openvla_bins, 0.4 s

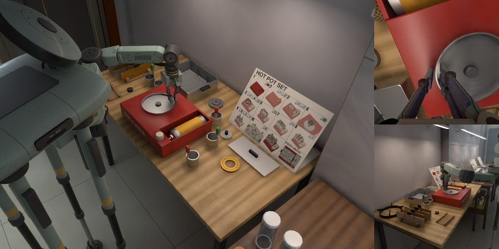R -71 -134 1567, -1 74 68, -92 25 -29, 14. Base. Camera 1080, 0 -73 -68

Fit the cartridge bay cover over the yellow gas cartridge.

141 108 95 128 126 126 60 128 128 128
